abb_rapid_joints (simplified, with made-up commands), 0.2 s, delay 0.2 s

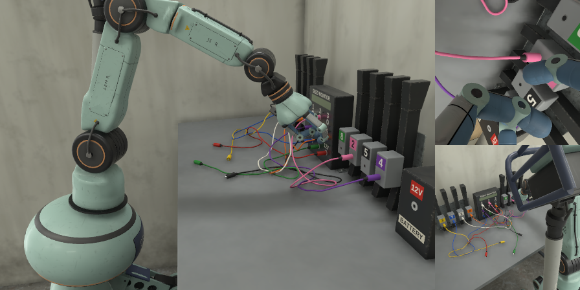R joints 15 4 105 9 25 -10, 543 -136 139, 56 -12 -82, 81 -15 57, 35, tips 0 28 102, 20 12 133, -21 12 132. Torso joints 140. Base. Camera 202 -946 447, 9 94 -33, 99 -12 -6
MoveAbsJ [15.2,3.8,105.2,9.2,25.2,-10.2], v10, fine, tool0;
g_MoveTo 34.8;
Set_thumb [0.0,28.4,102.2];
Set_index [20.5,11.8,132.6];
Set_middle [-21.0,12.1,132.4];
Set_torso [139.7];
Set_base [0.0,0.0,0.0];

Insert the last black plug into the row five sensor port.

MoveAbsJ [3.9,0.8,107.7,-29.0,36.5,53.4], v800, fine, tool0;
g_MoveTo 34.5;
Set_thumb [0.0,28.2,102.2];
Set_index [20.5,11.7,132.6];
Set_middle [-21.4,12.8,132.4];
Set_base [-0.1,0.0,0.0];
